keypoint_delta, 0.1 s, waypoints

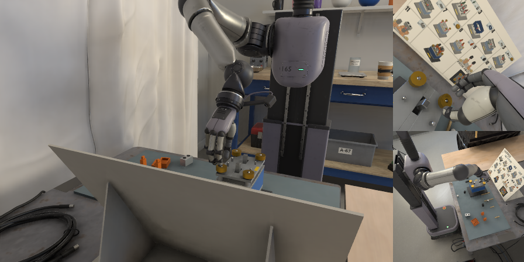R 58 256 595, 0 100 1, -55 1 -84, 28, tips 12 19 104, 19 60 106, 5 60 106, -8 34 55. Base. Camera 1146, 0 31 95, 100 0 0

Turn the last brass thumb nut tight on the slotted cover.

R500500501481500501516500496t500500500i500499500m500499500r500500500 B500500500
